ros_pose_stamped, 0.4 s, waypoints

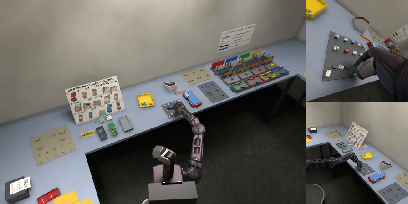R 704 -149 854, 3 -1 -100, 97 -24 4, 4, tips 13 26 104, 13 48 105, 6 37 56, -8 35 49, -18 34 45. Base. Camera -558 129 2276, 70 -4 -72, -5 -100 1
pose: {position: {x: 0.7035, y: -0.1488, z: 0.8545}, orientation: {x: 0.787, y: 0.617, z: 0.009, w: 0.016}}
gripper: {position: 0.0037}
thumb: {thumb_x: 0.0127, thumb_y: 0.0264, thumb_z: 0.1044}
index: {index_x: 0.0134, index_y: 0.0484, index_z: 0.1054}
middle: {middle_x: 0.0058, middle_y: 0.0371, middle_z: 0.0558}
ring: {ring_x: -0.0081, ring_y: 0.0351, ring_z: 0.0493}
little: {little_x: -0.0180, little_y: 0.0341, little_z: 0.0452}
base: {forward: 0.0000, left: 0.0000, turn_left: 0.000}

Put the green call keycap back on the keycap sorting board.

pose: {position: {x: 0.7133, y: -0.1501, z: 0.8538}, orientation: {x: 0.701, y: 0.713, z: 0.011, w: 0.013}}
gripper: {position: 0.0000}
thumb: {thumb_x: 0.0134, thumb_y: 0.0335, thumb_z: 0.1023}
index: {index_x: 0.0141, index_y: 0.0431, index_z: 0.1031}
middle: {middle_x: 0.0057, middle_y: 0.0371, middle_z: 0.0556}
ring: {ring_x: -0.0082, ring_y: 0.0352, ring_z: 0.0491}
little: {little_x: -0.0177, little_y: 0.0341, little_z: 0.0452}
base: {forward: -0.0001, left: 0.0000, turn_left: 0.000}
